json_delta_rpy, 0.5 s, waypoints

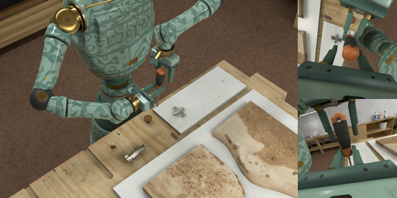R 385 -49 1075, 1 100 1, 100 -1 0, 26. L 383 -19 1117, 2 -3 -100, -100 -10 -2, 56. Base. Camera 1263 -820 2274, -52 43 -74, 64 76 -1

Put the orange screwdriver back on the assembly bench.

{"right": {"position": {"x": 14.3, "y": -150.3, "z": 3.2}, "rotation": {"roll": -26.4, "pitch": 0.7, "yaw": -1.2}, "grip": 0.00}, "left": {"position": {"x": -0.5, "y": -0.6, "z": -0.1}, "rotation": {"roll": 0.0, "pitch": -0.1, "yaw": 0.0}}, "base": {"forward": 0.0, "left": -0.2, "turn_left": 0.0}}
